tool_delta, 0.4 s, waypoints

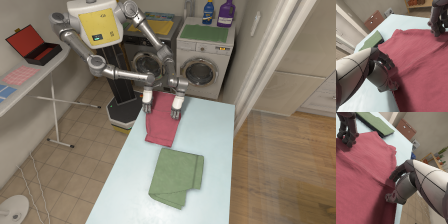R -171 956 768, -1 100 -3, -21 -3 -98, 49, tips 13 19 134, 25 84 136, 7 84 135, -11 84 131. L 17 956 712, -1 100 -3, 31 3 95, 50, tips 13 -18 134, 25 -84 136, 7 -84 135, -11 -85 131. Base. Camera 986, -3 80 61, 100 4 0

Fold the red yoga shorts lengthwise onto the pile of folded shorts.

R500500500500500500509t499495500i500504500m500505500r500504500 L500500500500500500509t499505500i500496500m500495500r500495500 B500500500
